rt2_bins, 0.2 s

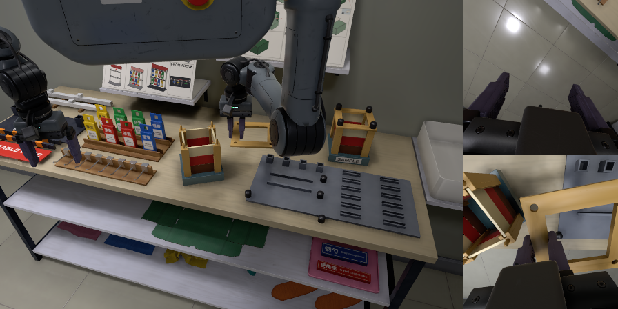R 317 -159 973, 0 0 -100, -21 -98 0, 24. L 150 320 1050, 0 0 -100, 0 -100 0, 94. Base. Camera -544 -45 1555, 79 -9 -61, -12 -99 -1

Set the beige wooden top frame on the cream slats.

0 139 164 129 128 128 143 255 128 128 128 128 128 128 0 128 128 128
